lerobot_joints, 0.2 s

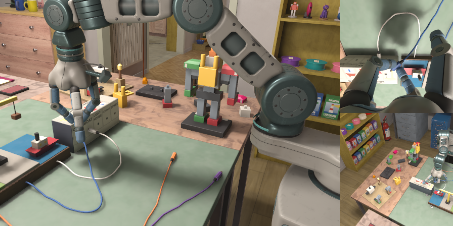R joints -2 -28 41 61 17 75 -41, 672 219 120, 7 -5 -100, 57 82 0, 6, tips 0 -13 157, 105 0 152, 0 13 157, -113 0 148. Torso joints 542. Base. Camera 74 662 460, 52 -75 -41, -81 -58 3
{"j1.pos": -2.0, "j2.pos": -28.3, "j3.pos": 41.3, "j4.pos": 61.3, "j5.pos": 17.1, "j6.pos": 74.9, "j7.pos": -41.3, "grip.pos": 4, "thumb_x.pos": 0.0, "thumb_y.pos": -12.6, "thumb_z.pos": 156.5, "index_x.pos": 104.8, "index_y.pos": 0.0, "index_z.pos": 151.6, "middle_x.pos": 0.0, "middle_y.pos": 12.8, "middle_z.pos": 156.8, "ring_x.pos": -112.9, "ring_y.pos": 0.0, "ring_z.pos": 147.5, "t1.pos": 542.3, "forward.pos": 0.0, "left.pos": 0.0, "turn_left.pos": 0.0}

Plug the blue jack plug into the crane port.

{"j1.pos": -5.2, "j2.pos": -23.9, "j3.pos": 46.1, "j4.pos": 54.4, "j5.pos": 19.6, "j6.pos": 76.2, "j7.pos": -45.6, "grip.pos": 0, "thumb_x.pos": 0.0, "thumb_y.pos": -9.1, "thumb_z.pos": 154.5, "index_x.pos": 104.4, "index_y.pos": 0.0, "index_z.pos": 151.8, "middle_x.pos": 0.0, "middle_y.pos": 7.6, "middle_z.pos": 154.4, "ring_x.pos": -113.1, "ring_y.pos": 0.0, "ring_z.pos": 147.1, "t1.pos": 542.3, "forward.pos": 0.0, "left.pos": 0.0, "turn_left.pos": 0.0}
